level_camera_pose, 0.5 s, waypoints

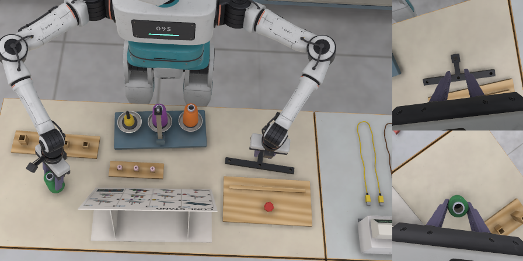R -442 1613 538, -19 97 -17, -68 0 73, 52. L 306 1611 648, 2 99 14, 99 0 -15, 40. Base. Camera 1677, 3 91 42, 100 -4 0
R390903385481597483432500573052 L576903412502599514599500485040 B500500500

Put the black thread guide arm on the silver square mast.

R395894389481597483432500573043 L576911413502599514599500485040
